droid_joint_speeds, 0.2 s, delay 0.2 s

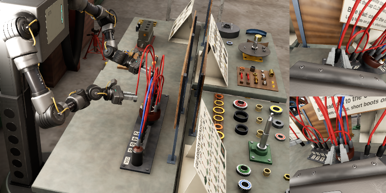R joints 27 22 -83 102 47 -33 24, 541 -17 176, 89 41 -21, 42 -91 0, 15. L joints 41 49 -100 101 52 -25 52, 582 263 168, 95 -26 -19, -26 -96 -1, 17. Torso joints 877. Base. Camera 810 -1589 1219, -11 83 -55, 98 18 7

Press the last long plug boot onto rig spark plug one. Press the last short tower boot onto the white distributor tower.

[0.04, -0.05, 0.04, -0.14, -0.11, 0.03, 0.10, 1.00, 0.03, -0.06, 0.04, -0.11, -0.12, 0.00, 0.12, 1.00, 0.000, 0.000, 0.000, 0.00]
